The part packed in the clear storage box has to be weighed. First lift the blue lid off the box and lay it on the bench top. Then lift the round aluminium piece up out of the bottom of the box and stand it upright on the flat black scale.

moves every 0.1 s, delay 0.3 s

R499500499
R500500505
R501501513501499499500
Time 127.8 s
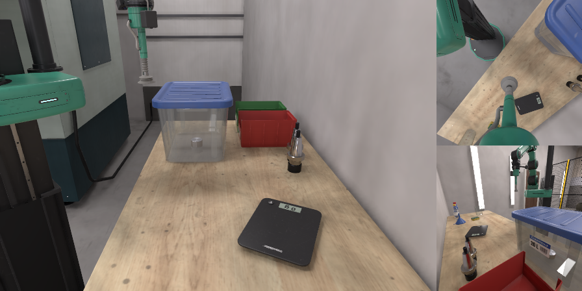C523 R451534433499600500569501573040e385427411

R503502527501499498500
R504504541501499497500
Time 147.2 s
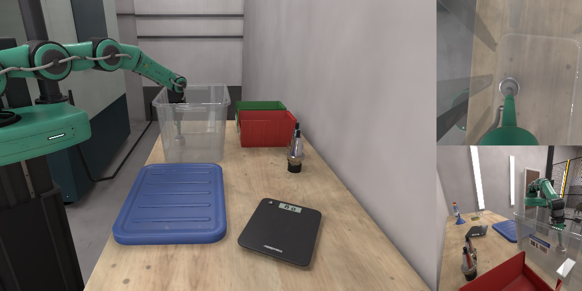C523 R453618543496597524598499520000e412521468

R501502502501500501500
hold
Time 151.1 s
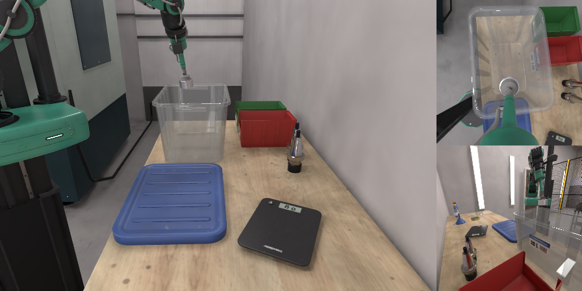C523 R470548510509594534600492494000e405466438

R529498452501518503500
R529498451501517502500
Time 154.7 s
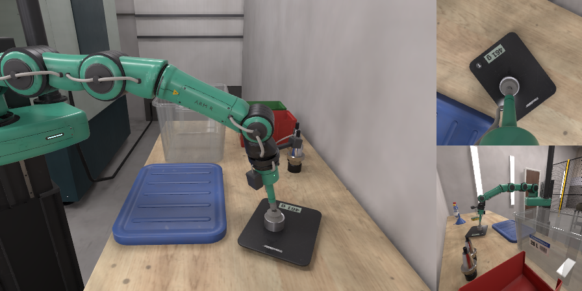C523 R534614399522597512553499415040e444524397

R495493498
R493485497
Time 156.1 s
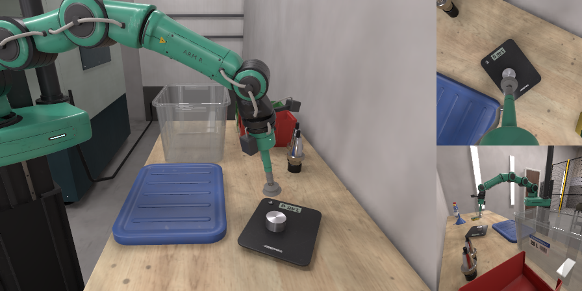C523 R529591395522597513552499415040e438499395

R497498500
R496498499
R496498499
hold
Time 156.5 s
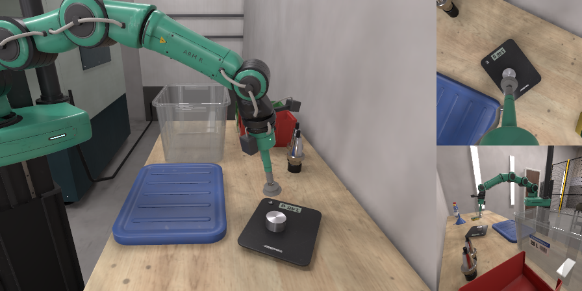C523 R529591395522597513552499415040e438498396

hold
hold
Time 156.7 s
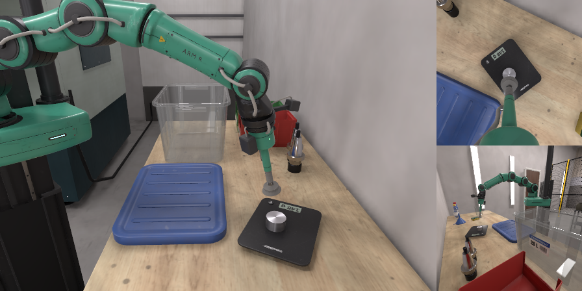C523 R528591395522597513552499415040e438498395

hold
hold
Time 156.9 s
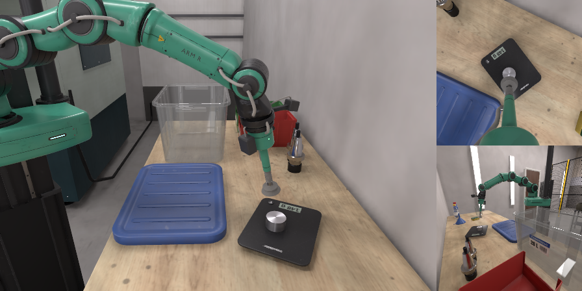C523 R528590395522597513552499415040e438497395

hold
hold
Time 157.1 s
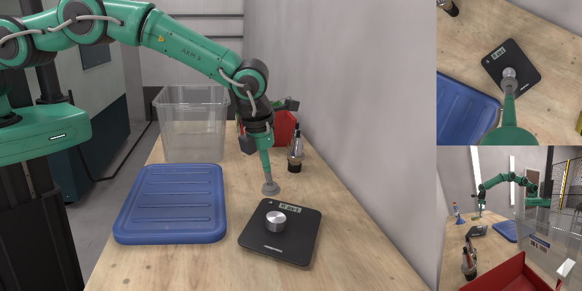C523 R528590395522597513552499415040e438498395

hold
hold
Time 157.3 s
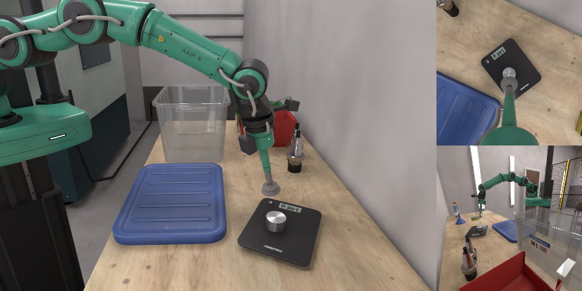C523 R528590395522597513552499415040e438498395

hold
hold
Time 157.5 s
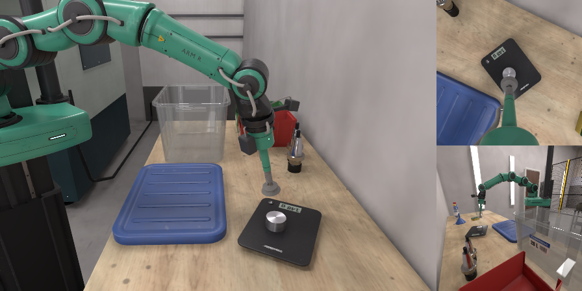C523 R528590395522597513552499415040e438498395

done
